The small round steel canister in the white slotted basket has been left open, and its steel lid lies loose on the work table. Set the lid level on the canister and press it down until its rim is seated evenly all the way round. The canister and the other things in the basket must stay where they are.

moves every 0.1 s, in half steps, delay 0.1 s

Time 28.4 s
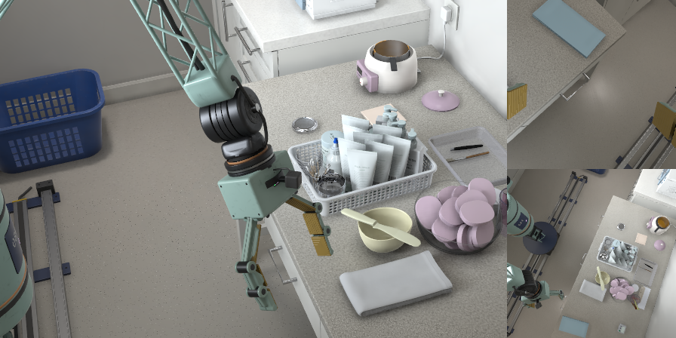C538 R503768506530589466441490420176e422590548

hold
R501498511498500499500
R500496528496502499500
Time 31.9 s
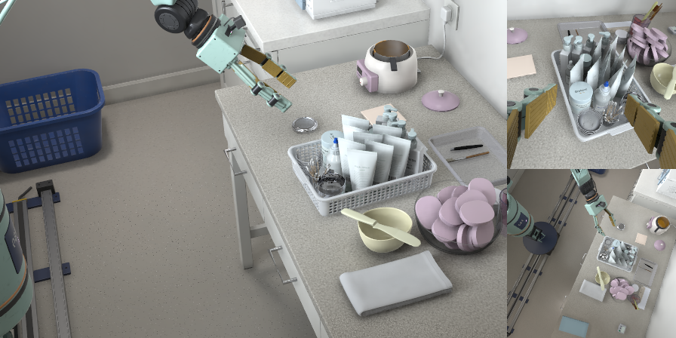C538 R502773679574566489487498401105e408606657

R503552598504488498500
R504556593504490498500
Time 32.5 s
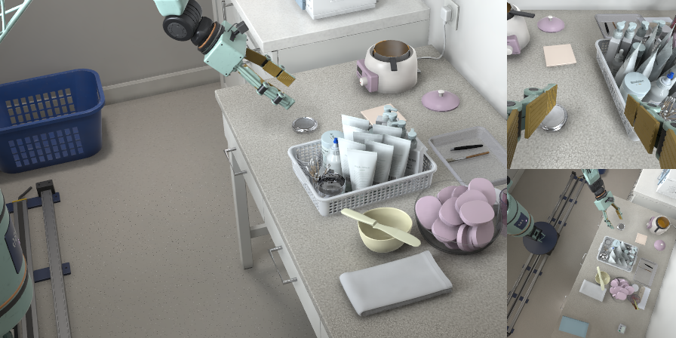C538 R503792708575566496496499400105e409625676

R508580563503492500500
R508574550503494500500
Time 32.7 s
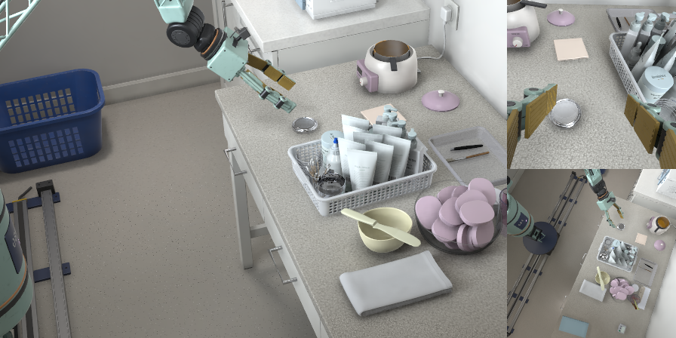C538 R504800715575566498498499400105e411634681

R507558536503494500500
R505546525
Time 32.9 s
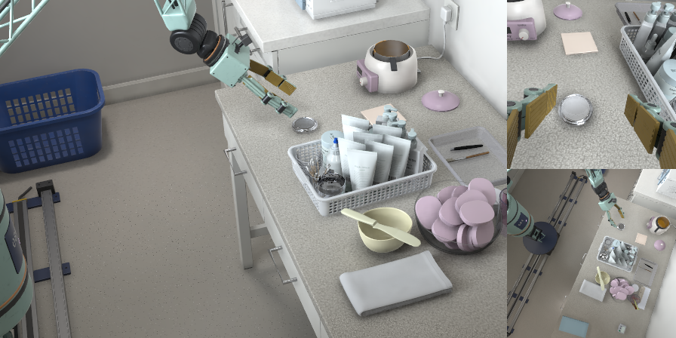C538 R504808720576566499499499400105e411641686

R504530514503496500500
R502518507
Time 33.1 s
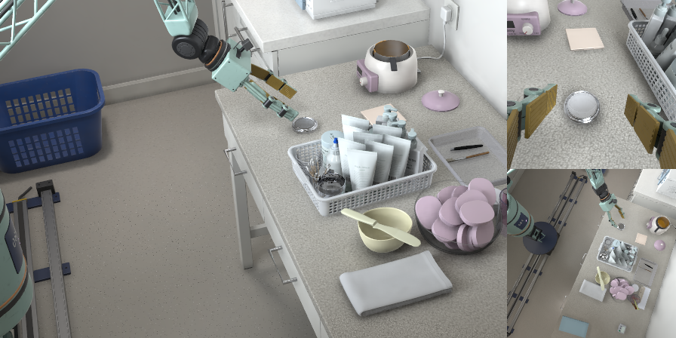C538 R505811722576565499500499400105e412646688

R503508503
hold
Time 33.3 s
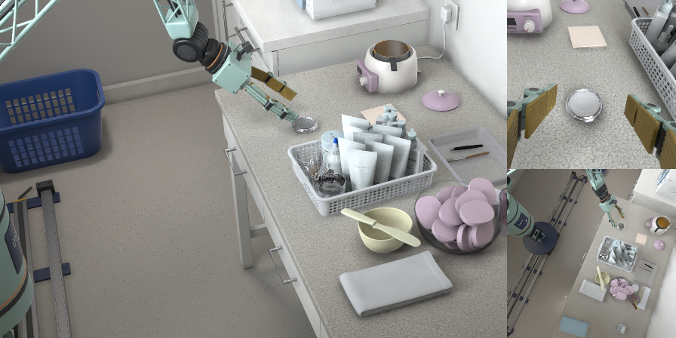C538 R505813723576565500501499400105e413649689

hold
R500500500
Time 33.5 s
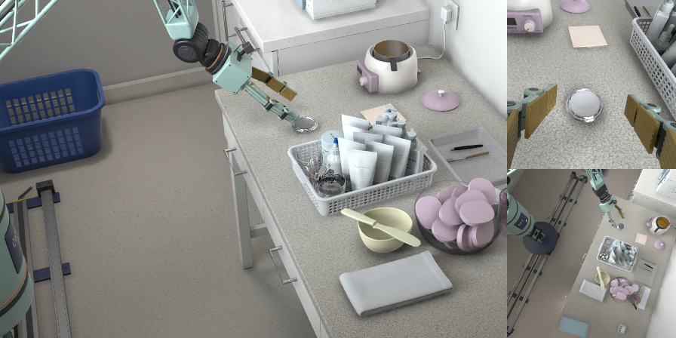C538 R505814723576565501501500400105e413649689

hold
R504506501
R510512503
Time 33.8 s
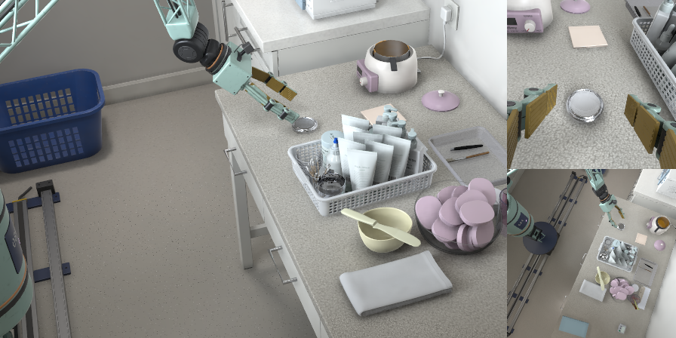C538 R505814723576565501501500400105e413649689

R523528506
R534544509
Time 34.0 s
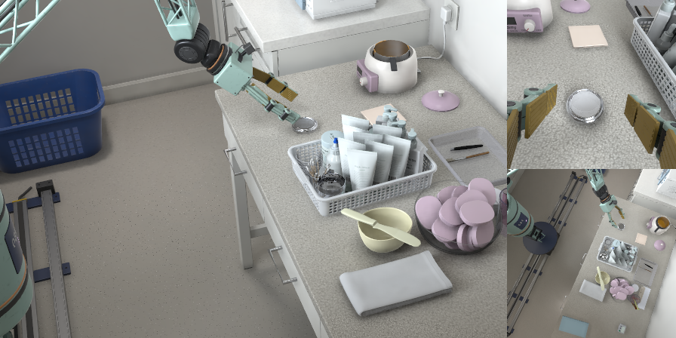C538 R506815724576565501501500400105e414650689

R535550511
R525544507
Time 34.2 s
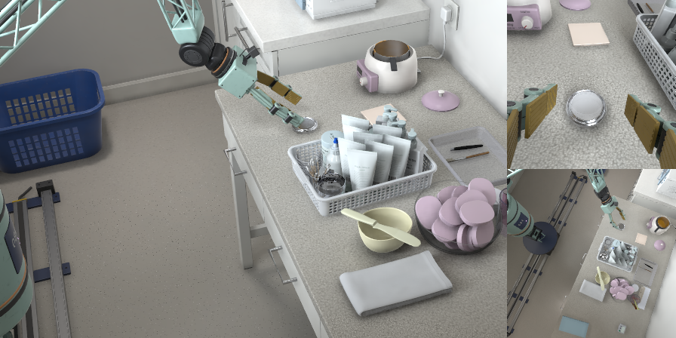C538 R510819725575566501501500400105e416655689

R512530504
R506524502
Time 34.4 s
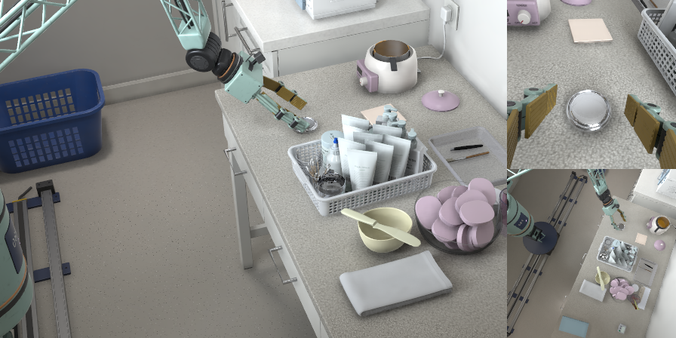C538 R512823725575566500501499400105e418660690

R503516500
R501510498
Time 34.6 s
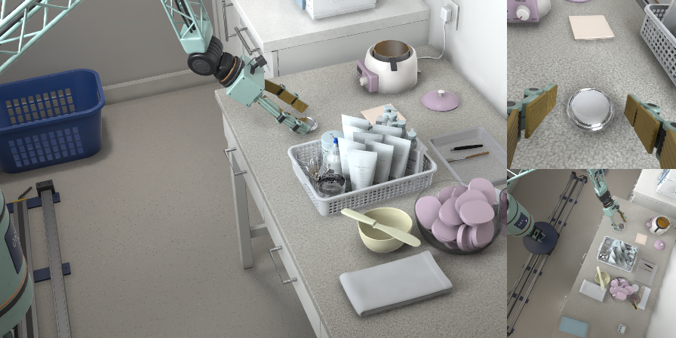C538 R513827726576566501501500400105e419663690

R500506500
hold
